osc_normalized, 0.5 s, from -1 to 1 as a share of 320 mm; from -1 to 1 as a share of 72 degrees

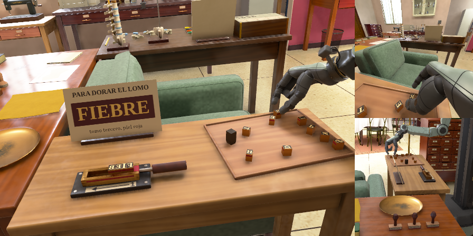R 638 29 829, 7 56 -83, 100 -10 1, 20, tips 19 28 149, 20 84 150, 8 52 90, -13 48 79. Camera -24 452 1213, 86 -15 -49, -21 -98 -7

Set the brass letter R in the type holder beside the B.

[0.001, -0.001, -0.030, 0.000, 0.000, 0.000, 0.78, 0.000, 0.022, -0.003, 0.000, -0.012, 0.000, 0.000, 0.000, 0.000, 0.000, 0.000, 0.000]
